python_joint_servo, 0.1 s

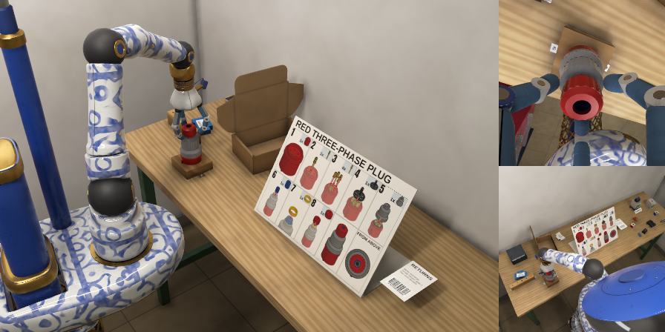R joints -70 22 -32 104 13 58 123, 373 304 1003, 1 0 -100, 0 -100 0, 54, tips 0 -35 146, 30 17 146, -30 18 147. Torso joints 532. Base. Camera -124 -1140 1980, 35 72 -59, 89 -45 -2
arm.servo_j([-1.223, 0.377, -0.552, 1.810, 0.218, 1.014, 2.155])
arm.gripper.move(0.054)
arm.move_thumb(0.000, -0.035, 0.146)
arm.move_index(0.030, 0.017, 0.146)
arm.move_middle(-0.030, 0.018, 0.147)
torso.move(0.532)
base.move(0.000, 0.000, 0.000)

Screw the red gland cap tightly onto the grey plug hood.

arm.servo_j([-1.141, 0.360, -0.446, 1.809, 0.171, 1.009, 1.713])
arm.gripper.move(0.055)
arm.move_index(0.030, 0.018, 0.146)
arm.move_middle(-0.031, 0.018, 0.147)
base.move(0.000, 0.000, 0.001)
